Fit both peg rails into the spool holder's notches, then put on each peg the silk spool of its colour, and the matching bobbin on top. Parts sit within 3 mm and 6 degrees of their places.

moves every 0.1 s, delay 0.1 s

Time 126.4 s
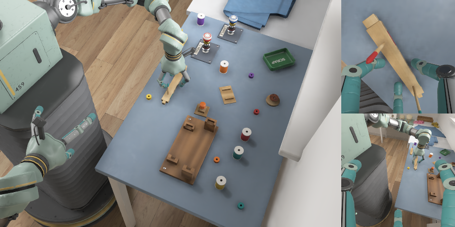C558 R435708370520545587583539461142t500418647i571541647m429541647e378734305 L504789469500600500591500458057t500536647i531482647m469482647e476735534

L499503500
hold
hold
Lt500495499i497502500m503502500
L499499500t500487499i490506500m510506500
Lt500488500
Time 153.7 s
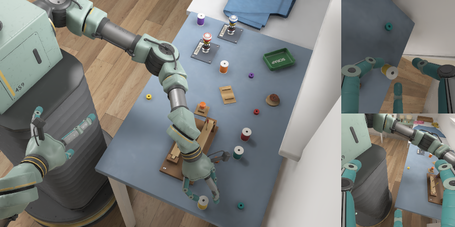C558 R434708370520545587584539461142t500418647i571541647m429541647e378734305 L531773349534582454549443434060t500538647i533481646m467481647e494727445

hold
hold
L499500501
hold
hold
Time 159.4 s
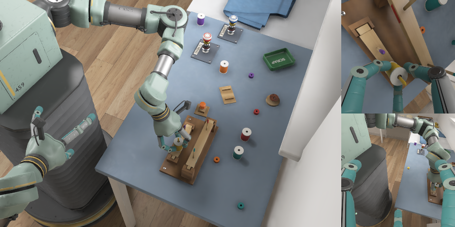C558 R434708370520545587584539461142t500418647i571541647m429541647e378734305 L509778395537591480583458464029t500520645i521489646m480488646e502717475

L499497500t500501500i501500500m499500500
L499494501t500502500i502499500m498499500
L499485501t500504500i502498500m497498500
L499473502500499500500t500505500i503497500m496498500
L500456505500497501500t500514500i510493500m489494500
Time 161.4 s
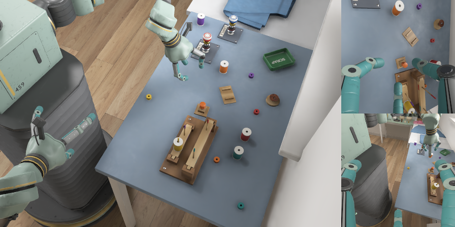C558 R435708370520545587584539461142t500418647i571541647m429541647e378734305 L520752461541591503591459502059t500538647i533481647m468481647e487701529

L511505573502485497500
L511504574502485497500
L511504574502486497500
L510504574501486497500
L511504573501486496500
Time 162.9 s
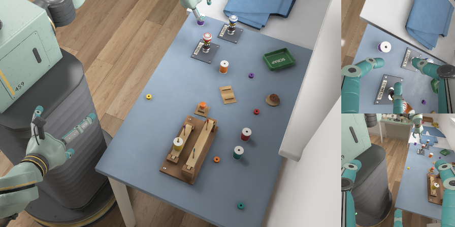C558 R435708370520545587584539461142t500418647i571541647m429541647e378734305 L534765544546584530571446544059t500538647i533481647m468481647e446705562

L504543534501492496500
L502533519
L500519508
hold
hold
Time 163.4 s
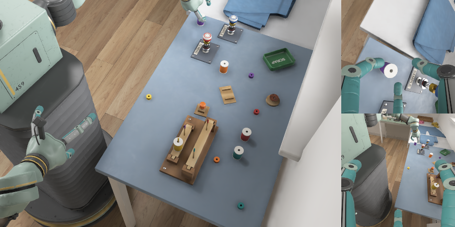C558 R435708370520545587583539461142t500418647i571541647m429541647e378734305 L535777553546582534566443549059t500538647i533481647m468481647e446707562

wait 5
L499498499
hold
hold
L499512498t500491500i493504500m508505500
L499524497t500487500i489506500m511506500
L499529497t500487500i489506500m511506500
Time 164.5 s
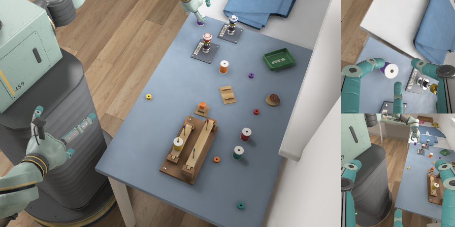C558 R435708370520545587584539461142t500418647i571541647m429541647e378734305 L535778553546582534566443549052t500534647i530483647m471483647e447707562

L499524498t500488500i489506500m511506500
L498514499t500497499i497502499m504503499
Lt500495498i493504497m507504497
Lt500492496i489505495m510505495
L498498501t500491496
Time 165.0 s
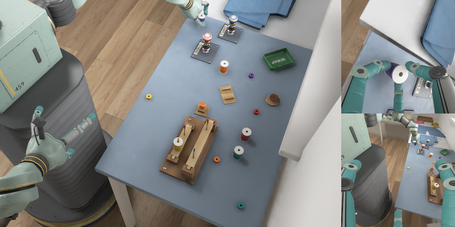C558 R435708370520545587584539461142t500418647i571541647m429541647e378734305 L535786552546582534566443549030t500523646i521489646m480490646e450707560

L499489500500501501500m510503496
L499477500500502501500m510502496
L499459495500506503500e487498506
L497443488500509504500t500495499e487497506
L495435475500513506500t500496499i489505495m510503496
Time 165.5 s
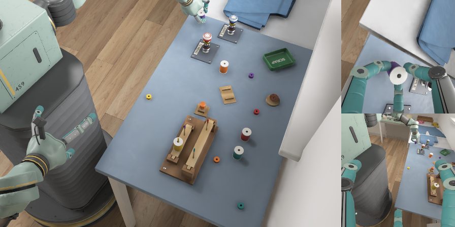C558 R435708370520545587583539461142t500418647i571541647m429541647e378734305 L535779552546583532569444547028t500520645i521489646m481490646e448707561

L493436464500515506500
L492445450500517507500
L491455441500517507500
L490467433500518507500
L488476429500518507500
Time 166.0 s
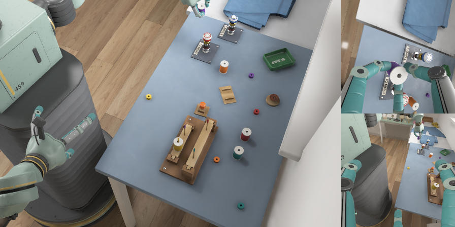C558 R435708370520545587583539461142t500418647i571541647m429541647e378734305 L533757533544587522582451529028t500520645i521489646m481490646e449703561

L488484426500519506500i488504495m511502496
L487490425499520506500
L488494424499521505500
L488497424499521505500
L488498424499521505500
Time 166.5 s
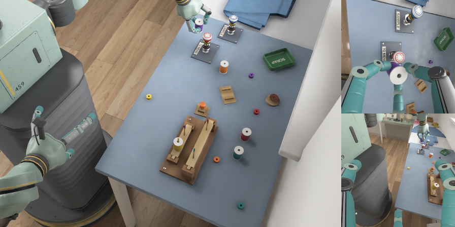C558 R435708370520545587583539461142t500418647i571541647m429541647e378734305 L529753507542590511590457509028t500520645i521489646m481489646e458702556

L488498424498521504500
L488498424498522504500i488504495
Re501499500 L487498424498522503500m511502496e540498464
L487498425498522502500
L487498424498521502500
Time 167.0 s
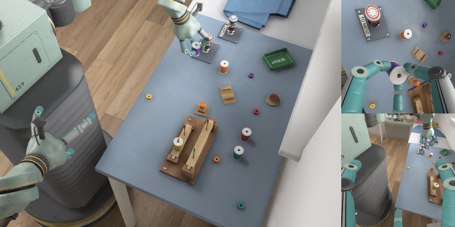C558 R435708370520545587584539461142t500418647i571541647m429541647e378734305 L525753478538592498591462484028t500520645i521489646m481489646e473702545

L488498425498521501500
L488499424498521501500
L488499424497521500500i488503495
L488499424497520499500t500497499
L488499424497519499500
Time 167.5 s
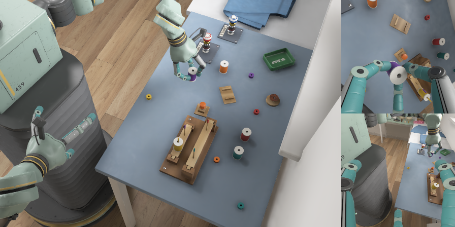C558 R435708370520545587583539461142t500418647i571541647m429541647e378734305 L521753448535593486584463460028t500520645i521488646m481489646e488702528

L488500424497519499500i487504495
L488501424497518498500
L487503426497517498500e522503440
L488507433498515498500
L490509444498512498500m511501496
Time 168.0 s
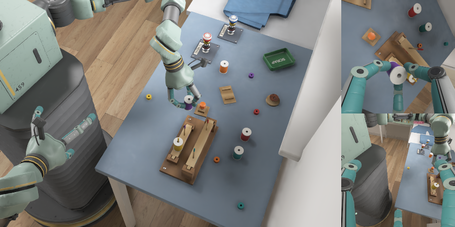C558 R435708370520545587583539461142t500418647i571541647m429541647e378734305 L516755416531591474570459441028t500520646i521488646m481489646e500703502

L493508462
hold
hold
Li488503495
hold
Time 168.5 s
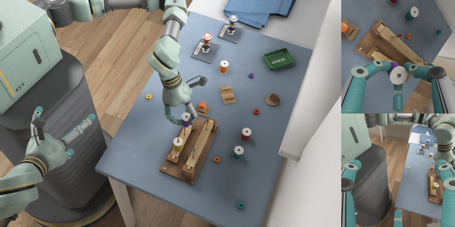C558 R434708370520545587584539461142t500418647i571541647m429541647e378734305 L515757406531591471566458437028t500520646i521488646m481489646e502704494

Li487503495
hold
Lt500498499
Lm512502496
L499499501
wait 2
L498502502499500501500
L497505502498500502500
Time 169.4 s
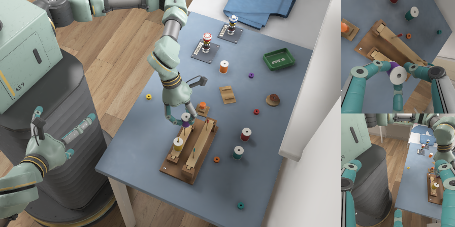C558 R435708370520545587584539461142t500418647i571541647m429541647e378734305 L515757406530591471566458437028t500520645i521488646m481489646e502704494

L497509502
L498510501
L499511501
L499512501
L499515501
